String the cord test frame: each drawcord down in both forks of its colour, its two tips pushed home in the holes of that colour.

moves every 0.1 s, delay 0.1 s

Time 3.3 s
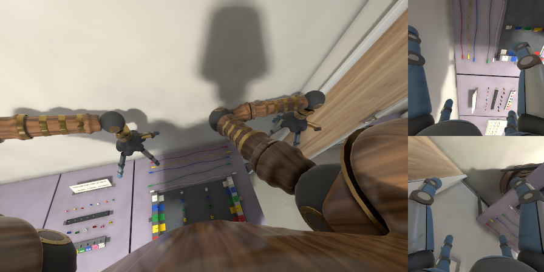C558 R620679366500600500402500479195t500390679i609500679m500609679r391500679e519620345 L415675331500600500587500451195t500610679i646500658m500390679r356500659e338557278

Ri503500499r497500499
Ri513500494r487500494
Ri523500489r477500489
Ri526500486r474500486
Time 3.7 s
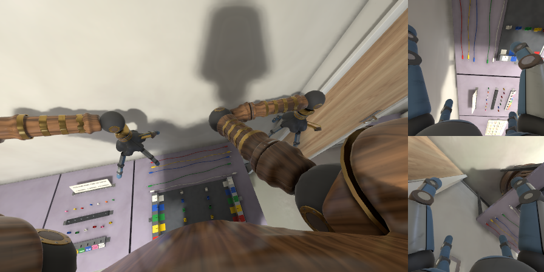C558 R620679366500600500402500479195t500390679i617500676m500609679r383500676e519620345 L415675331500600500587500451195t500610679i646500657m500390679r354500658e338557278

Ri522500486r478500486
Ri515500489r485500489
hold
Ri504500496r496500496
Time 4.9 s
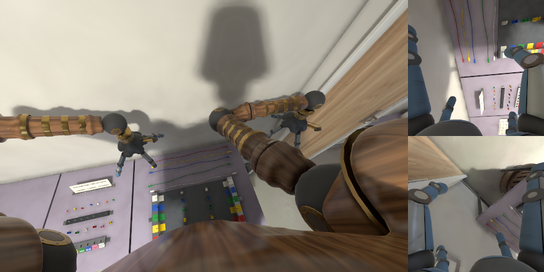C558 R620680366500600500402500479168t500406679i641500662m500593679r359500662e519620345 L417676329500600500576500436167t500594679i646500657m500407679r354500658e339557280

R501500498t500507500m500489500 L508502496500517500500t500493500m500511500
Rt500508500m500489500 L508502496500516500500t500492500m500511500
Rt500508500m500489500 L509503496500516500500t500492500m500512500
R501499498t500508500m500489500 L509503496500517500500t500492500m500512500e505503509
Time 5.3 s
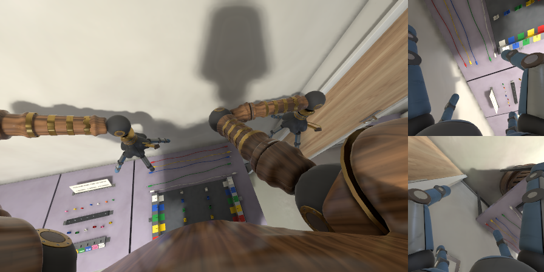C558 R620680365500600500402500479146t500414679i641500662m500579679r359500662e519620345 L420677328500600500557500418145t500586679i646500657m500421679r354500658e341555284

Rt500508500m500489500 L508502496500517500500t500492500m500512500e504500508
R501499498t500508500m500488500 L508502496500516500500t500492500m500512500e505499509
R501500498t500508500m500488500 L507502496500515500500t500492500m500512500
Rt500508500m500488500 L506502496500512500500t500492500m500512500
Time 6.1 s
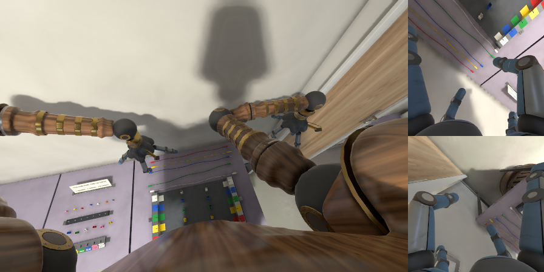C558 R620679365500600500402500479096t500436679i641500662m500551679r359500662e519620345 L426679326500600500521500402094t500563679i646500657m500450679r354500658e345554290

Rt500513500m500489488 Lt500487500m500511487
R501500499t500513497m500488488 Lt500487495m500511489
Rt500512492m500489493 Lt500487490m500511494
Rt500511488m500489496 L501500498t500489488m500511497
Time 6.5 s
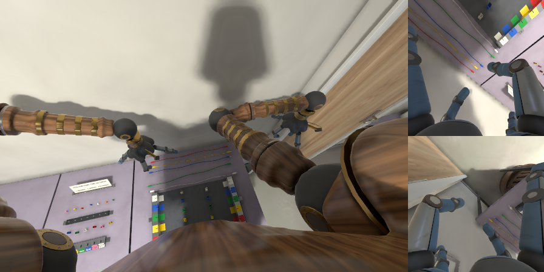C558 R620679365500600500402500479060t500454677i641500662m500533665r359500662e519620345 L426679326500600500521500402058t500545677i646500657m500467664r354500658e345554290

R501500499t500512487m500490499 Lt500488488m500511499
Rt500512492m500495500 L501499498t500489493m500506500
Rt500509496m500495500 Lm500505500
Rt500506499m500496500 Lt500495499
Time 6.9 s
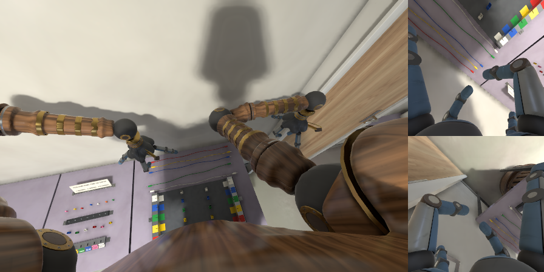C558 R620679365500600500402500479036t500468664i641500662m500524663r359500662e519620345 L426679326500600500521500402034t500531664i646500657m500477663r354500658e345554290

Rt500504500 Lt500496500
Rt500504500 Lt500496500
Rt500505500 Lt500495500
Rt500502499m500498499 Lt500499499m500502499 B494501500
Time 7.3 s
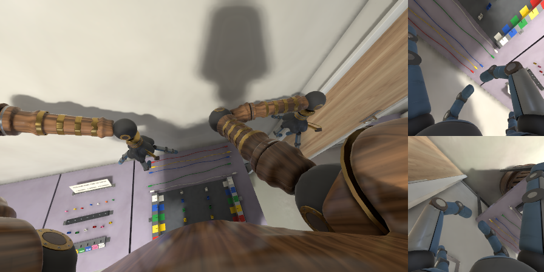C558 R620679365500600500402500479025t500476663i641500662m500520663r359500662e519620345 L426679326500600500521500402025t500524663i646500657m500480663r354500658e345554290

Rt500505496i502500498m500493495r498500498 Lt500496497i497500503m500507496r503500503 B483502500
Rt500501499i505500496m500499499r495500496 Lt500499500i501500500m500501500r499500500 B469503500
Rt500504499i503500497m500496498r497500497 Lt500496498i497500502m500504497r502500502 B457503500
Rt500505498i499500500m500494496r501500500 Lt500494497i494500505m500507495r506500505 B448504500
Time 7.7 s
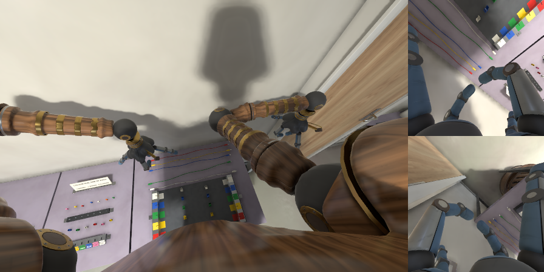C559 R621680363500600499402500479017t500479661i641500662m500516660r359500662e520620339 L426680324500600500521500402018t500521662i646500658m500483661r354500658e346554283

Rt500506496i494500504m500492494r506500505 Lt500499501i501500499m500497501r499500499 B442505499
Rt500498502i507500494m500505503r493500494 Li505500496 B438506499
Rt500496504i513500489r489500490 L500501502i509500492r492500493 B438506500
Ri513500489r491500492 Li505500496m500497502r495500496 B442505500
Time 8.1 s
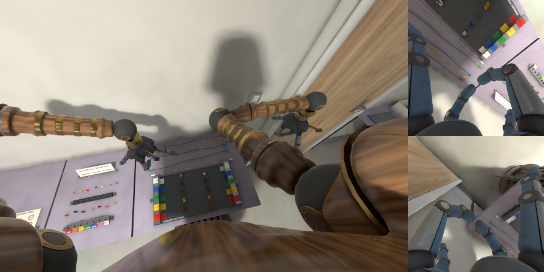C558 R620679365500600500402500479011t500483660i638500665m500514659r360500663e519620343 L426679326500600500521501402017t500519662i643500660m500482661r357500660e345554287

Ri505500496r496500496 B448505500
Rr495500496 B455504500
B465503500
Ri501500499r496500497 B477502499
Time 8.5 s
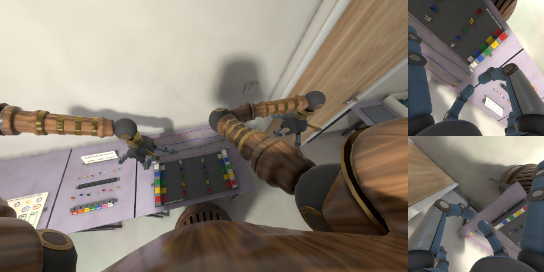C558 R620679366500600500402500479019t500480663i645500659m500519662r356500659e519620345 L426679327500600501521501402019t500520663i645500659m500481662r354500657e345554290

R501501501r499500499
hold
hold
hold
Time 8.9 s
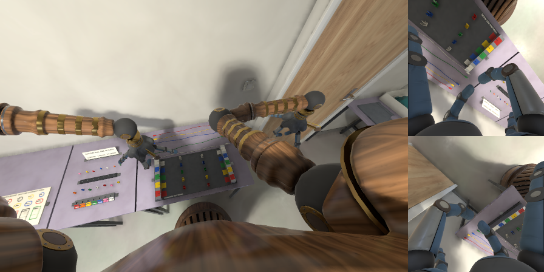C558 R620680366500600500402500479019t500480663i645500659m500519662r355500659e519620346 L426679327500600500521500402019t500520663i645500659m500481662r354500657e345555291

hold
hold
hold
hold
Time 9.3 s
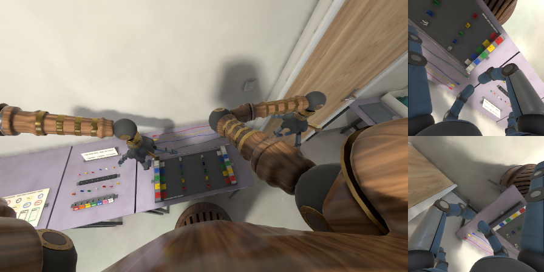C558 R621679364500600500402500479019t500480663i645500659m500519662r356500659e519620345 L426679325500600500521500402019t500520663i645500659m500481662r354500657e345554289

hold
hold
hold
R501503498e500503500 L501502498e501504501
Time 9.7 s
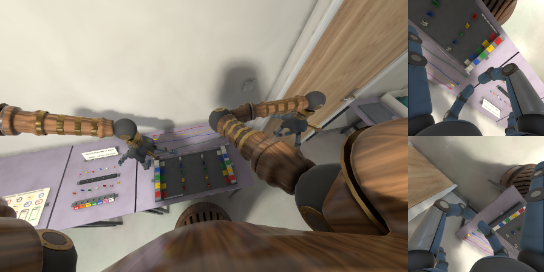C558 R620680365500600500402500479019t500480663i645500659m500519662r356500659e519620345 L426679326500600500521500402019t500520663i645500659m500481662r354500657e345554290

R501508497e500509500 L501508497e500510501
R501515497e500516500 L501515497e501517501
R501521499e500520500 L500521499e501522502
R500526500e499522499 L500526500e501526503
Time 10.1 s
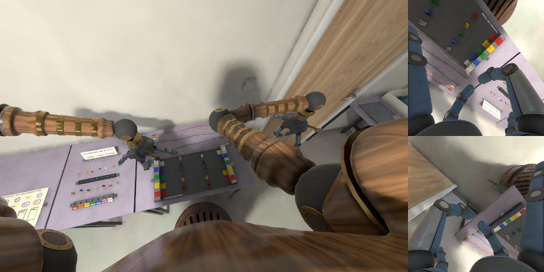C558 R621680365500600500402500479019t500480663i645500659m500519662r356500659e519621345 L426680326500600500521500402019t500520663i645500659m500481662r354500657e345555290

R500524500e499521499 L501524500e501524502
R500520499e500520500 L501519499e501520501
R501520499e500520500 L501519499e501520501
R501519498e500520500 L500518499e501520501
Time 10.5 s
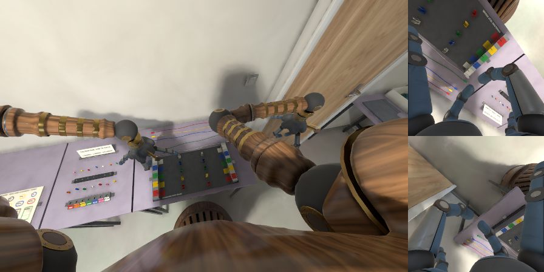C558 R620681365500600500402500479019t500480663i645500659m500519662r356500659e519621345 L426681326500600500521500402019t500520663i645500659m500481662r354500657e345556290

R501519498e500520500 L500519499e501521501
R500518499e500519500 L501519499e501520501
R500519500e500519500 L501519499e501520502
R501518500e500519500 L500518499e501519501
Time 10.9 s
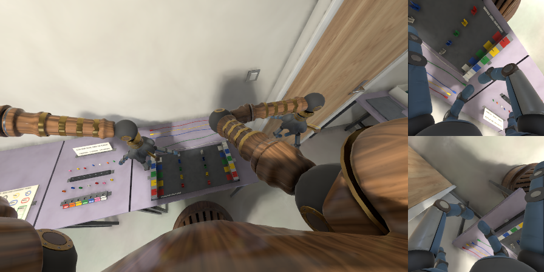C558 R620681365500600500402500479019t500480663i645500659m500519662r356500659e519621345 L426681326500600500521500402019t500520663i645500659m500481662r354500657e345556290

R501518499e500519501 L500518499e500519501
R501516498e500519501 L501516499e500518500
R500512498e500516501 L501511499e500514500
R500505499e500508501
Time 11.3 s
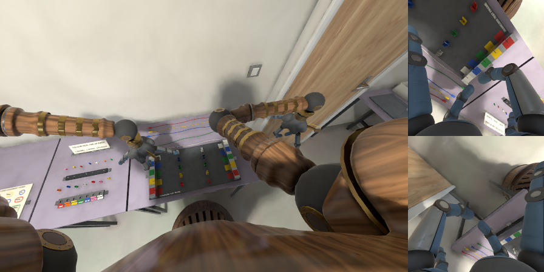C558 R621680365500600500402500479019t500480663i645500659m500519662r356500659e519621345 L426680326500600500521500402019t500520663i645500659m500481662r354500657e345555290

R501501499 L501501498
L501500498
hold
hold
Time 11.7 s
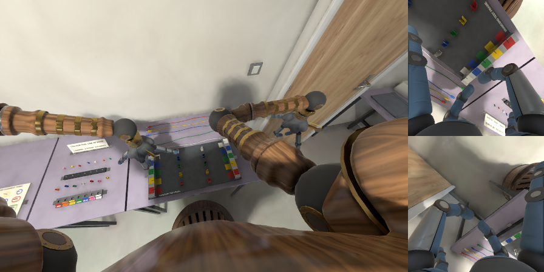C558 R621679365500600500402500479019t500480663i645500659m500519662r356500659e519620345 L426679326500600500521500402019t500520663i645500659m500481662r354500657e345554290

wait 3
R501500500500499500500
R501499500500498499500
R501499500501498499500
R500500500501497499500
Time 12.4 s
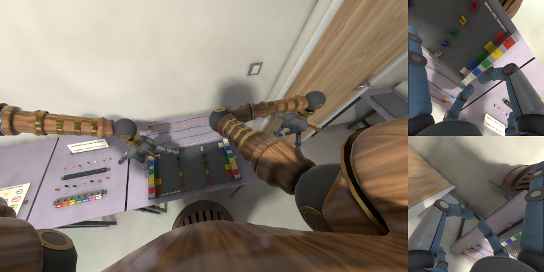C558 R621679365501600500403501477019t500480663i645500659m500519662r356500659e519621345 L426679326500600500521500402019t500520663i645500659m500481662r354500657e345554290

R500500501500497499500
R501499502500496499500e500506496
R501499502501495499500e500507495
R501499502501495499500
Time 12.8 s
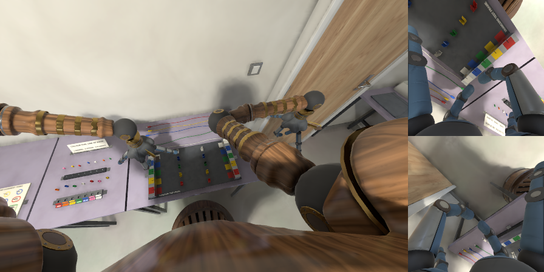C558 R621679366503600500404503471019t500480663i645500659m500519662r356500659e519623343 L426679326500600500521500402019t500520663i645500659m500481662r354500657e345554290

R501499502501495499500
R500499502501495499500e499507495
R500499502501494498500
R501499503501493498500
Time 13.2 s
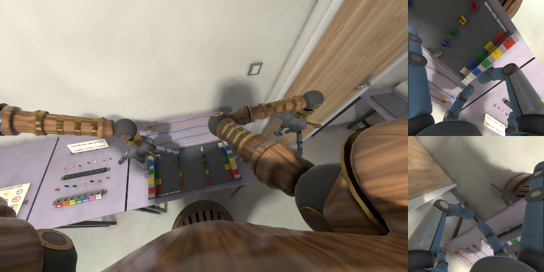C558 R621679367504600502406504465019t500480663i645500659m500519662r356500659e518625342 L426679326500600500521500402019t500520663i645500659m500481662r354500657e345554290

R501499503501492498500e499508493
R500499503501492498500
R499499504501492498500e499510492
R499499505501491498500e499511491
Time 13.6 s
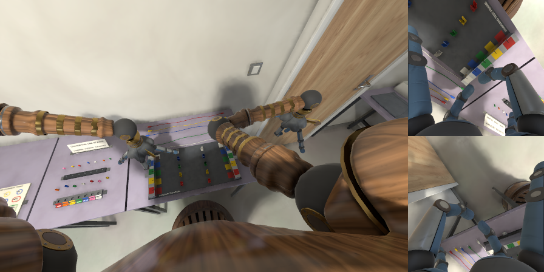C558 R621679369507600504412508453019t500480663i645500659m500519662r356500659e518629338 L426679326500600500521500402019t500520663i645500659m500481662r354500657e345554290

R499499504501490497500e499511490
R499498505501490497500e499510491
R499499505500489497500e500510491
R498499506501488497500e500510490
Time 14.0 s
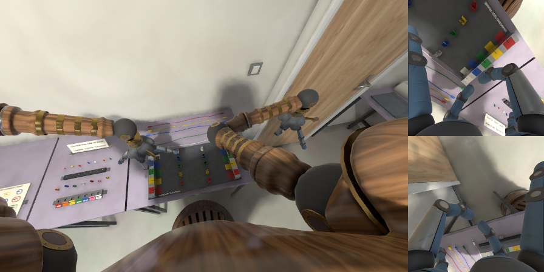C558 R620678372511599506421512440019t500480663i645500659m500519662r356500659e518634334 L426679326500600500521500402019t500520663i645500659m500481662r354500657e345554290

R497498507501488497500e500511489
R496498506501488497500e500511489
R496499507501487497500e500511489
R496498507501486497500e501511488
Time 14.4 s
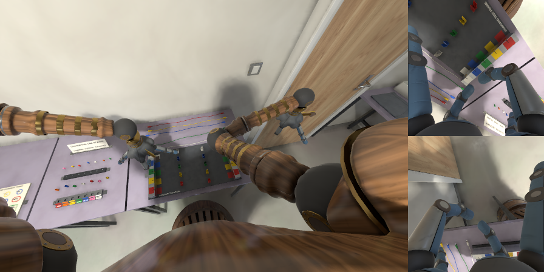C558 R619677375514599509434516426019t500480663i645500659m500519662r356500659e518639329 L426679326500600500521500402019t500520663i645500659m500481662r354500657e345554290

R495498507500486496500e502512487
R494499508500485496500e501512487
R493499508500484497500e502513487
R492499508500484497500e503513486
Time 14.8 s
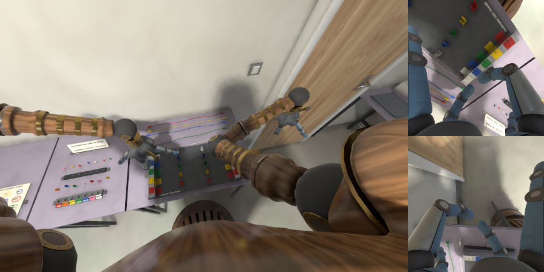C558 R616677380518598513454520413019t500480663i645500659m500519662r356500659e518645323 L426679326500600500521500402019t500520663i645500659m500481662r354500657e345554290

R491499508500484496500e502512485
R490499508500483496500e502512485
R488499508500482496500e504513485
R487500508500481496500e505513484
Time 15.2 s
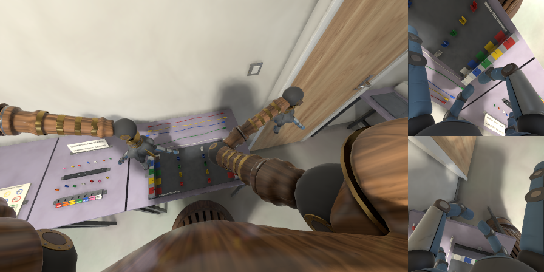C558 R612677383520597516475521405019t500480663i645500659m500519662r356500659e519649318 L426679326500600500521500402019t500520663i645500659m500481662r354500657e345554290

R486501508499480496500e505512484
R486501507499480496500e506512484
R485501507499480496500e507512483
R484502506499480496500e508512483
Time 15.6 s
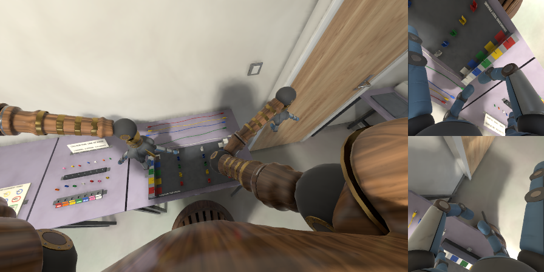C558 R605677388521595521510520402019t500480663i645500659m500519662r356500659e523657308 L426679326500600500521500402019t500520663i645500659m500481662r354500657e345554290

R484502505499480496500e509512483
R484502504499481495500e510512483
R484502504499481495500e511511483
R486503503498482495500e513510484
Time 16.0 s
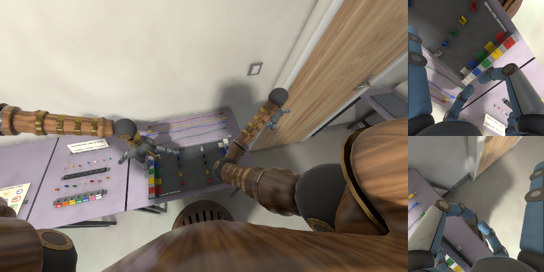C558 R597678391521594526540515410019t500480663i645500659m500519662r356500659e527662299 L426679326500600500521500402019t500520663i645500659m500481662r354500657e345554290

R489503501498483496500e515510485
R492503500499485496500e516510485
R496502498500488496500e517510485
R501502496500492495500e519509485
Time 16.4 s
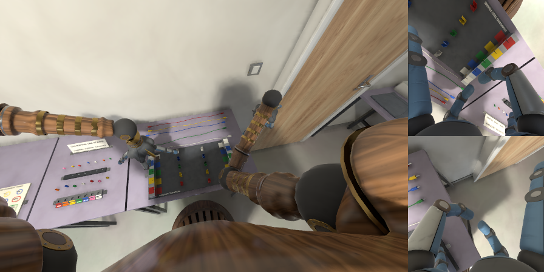C558 R593679391522593528560510421019t500480663i645500659m500519662r356500659e533666294 L426679326500600500521500402019t500520663i645500659m500481662r354500657e345554290

R508502494501497495500e521509485
R515501493502501496500e523508486
R522500491503506497500e523507487
R526499489504510498500e521505487
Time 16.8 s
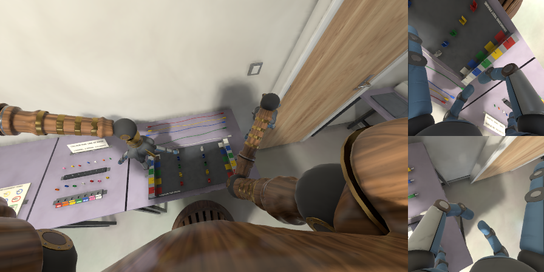C558 R597679389528591531565505424019t500480663i645500659m500519662r356500659e545671285 L426679326500600500521500402019t500520663i645500659m500481662r354500657e345554290

R526499488505512498500e519505487
R525499487506512498500e517505487
R525500486506513499500e515504487
R525500485505513499500e514503487
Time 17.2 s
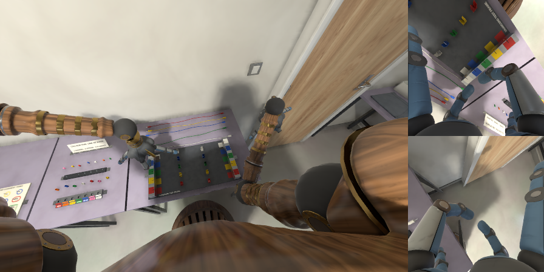C558 R606679385536588531552509415019t500480663i645500659m500519662r356500659e551672280 L426679326500600500521500402019t500520663i645500659m500481662r354500657e345554290

R524501484505513499500e514502485
R522502483506514499500e512502484
R520503482506514499500e511503483
R519504481506513499500e510502482
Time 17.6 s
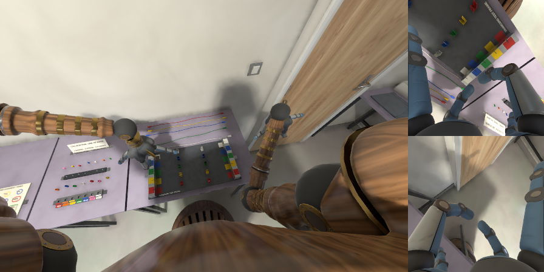C558 R617680379543585530533516407019t500480663i645500659m500519662r356500659e558674273 L426679326500600500521500402019t500520663i645500659m500481662r354500657e345554290

R518505481506512500500
R515505482506511500500
R514505482506511498500
R511506485505509497500e501501481
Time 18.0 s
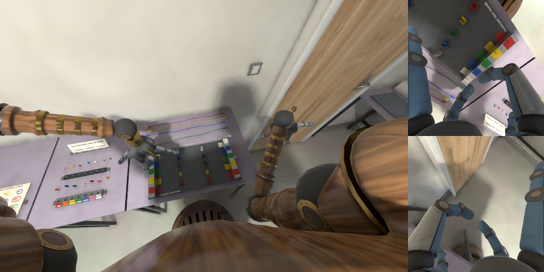C558 R625682371549582529515525404019t500480663i645500659m500519662r356500659e562675264 L426679326500600500521500402019t500520663i645500659m500481662r354500657e345554291

R507506490505506496500e497500483
R505506495506503493500e496500480
R498503505505497489500e495500482
R491499516503491486500e494500487
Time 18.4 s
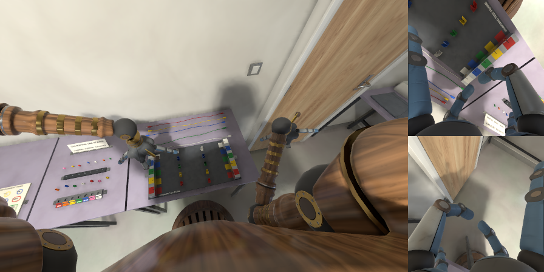C558 R628684367557576531508532406019t500480663i645500659m500519662r356500659e562675255 L426679326500600500521500402019t500520663i645500659m500481662r354500657e345554291

R485496524501487483500e494499490
R477492530500483481500e493499492
R470490533500480480500e493500492
R463488534500479479500e492500492
